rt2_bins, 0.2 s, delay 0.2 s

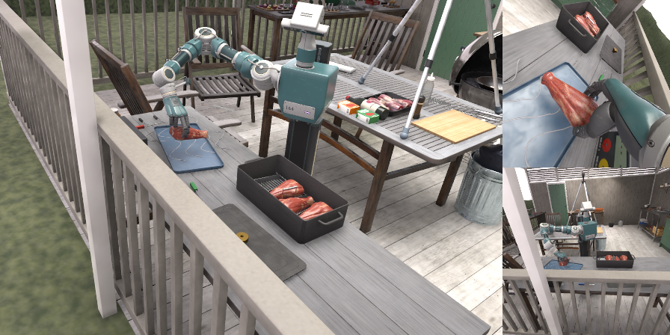R 339 -409 113, 1 -1 -100, 46 89 -1, 70, tips 15 5 125, 24 90 126, 6 90 125, -10 42 56, -21 40 51. Base. Camera 1689 469 888, -80 -32 -50, -42 90 8

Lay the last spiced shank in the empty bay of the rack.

0 136 163 140 129 127 133 108 128 128 128 128 128 128 128 128 128 128 128 128 128 128 128 128 128 128
